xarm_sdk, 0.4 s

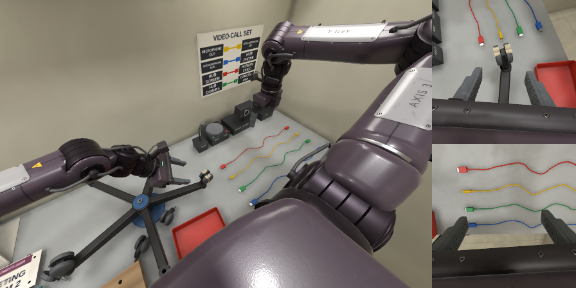R 375 -516 308, 0 0 -100, 0 -100 0, 110. L 401 -138 233, -16 -66 -74, -92 36 -12, 64. Base. Camera 114 -52 686, 52 -43 -74, -63 -77 0
right.set_servo_cartesian([374.6, -515.7, 308.5, -179.9, 0.1, 0.0])
right.set_gripper_position(850)
left.set_servo_cartesian([400.8, -138.1, 233.1, -170.8, -41.7, -117.6])
left.set_gripper_position(493)
base.move(0.0, 0.0, 0.0)

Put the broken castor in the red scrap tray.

right.set_servo_cartesian([374.4, -515.7, 308.5, -179.9, 0.1, 0.0])
left.set_servo_cartesian([391.3, -154.5, 192.3, -177.9, -50.9, -98.2])
base.move(-0.1, 0.1, 0.0)
